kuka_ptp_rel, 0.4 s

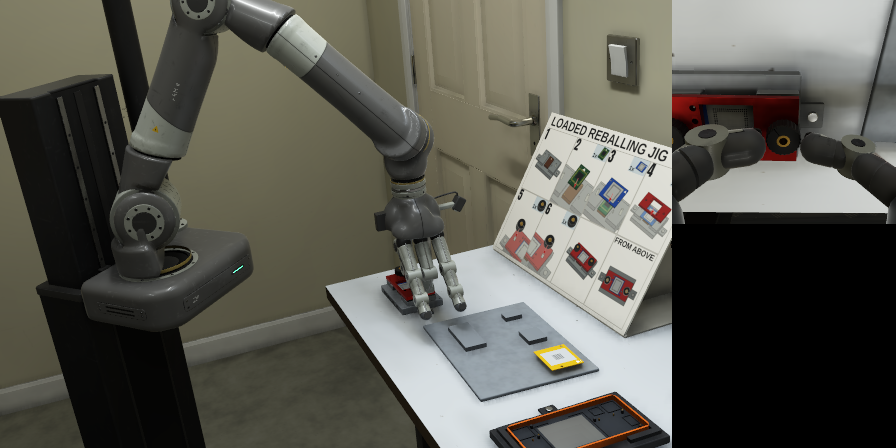R joints -39 21 -19 115 -4 52 47, 499 185 46, 0 0 -100, 69 -72 0, 23, tips 0 -25 158, 30 121 160, 0 22 160, -30 120 161. Torso joints 660. Base. Camera 1036 -916 644, -50 79 -35, 86 49 -13

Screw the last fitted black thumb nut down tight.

PTP_REL {A1 8.44, A2 -0.57, A3 9.87, A4 -0.15, A5 -5.05, A6 -0.40, A7 -41.43}
GRIP(22.4)
SET_thumb({thumb_x 0.0, thumb_y 0.9, thumb_z 0.0})
